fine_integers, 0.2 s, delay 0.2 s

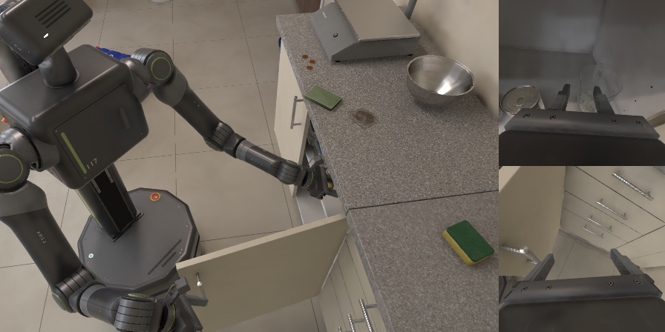R 627 -152 285, 47 52 -71, 88 -32 35, 110. L 679 458 168, 77 51 -39, 57 -82 7, 45. Camera 836 -287 1175, -37 50 -79, 80 60 0
62670,-15224,28509,-21800,-17534,-11398,11000,67864,45843,16794,-22815,-7754,-15455,4496

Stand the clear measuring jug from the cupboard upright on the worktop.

62647,-15237,28491,-21796,-17537,-11398,11000,72202,48894,16826,-22812,-7828,-15521,4496
